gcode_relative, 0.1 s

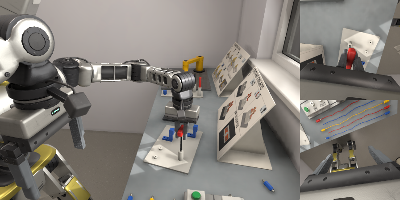R 320 -160 328, 0 0 -100, 0 -100 0, 110. L 465 262 124, 0 0 -100, -99 11 0, 17. Base. Camera 564 -375 577, -29 85 -43, 95 30 -4

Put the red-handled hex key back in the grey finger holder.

T2 G91 G1 X0.0 Y0.1 Z-6.3 A0.0 B0.0 C0.0 S0.0
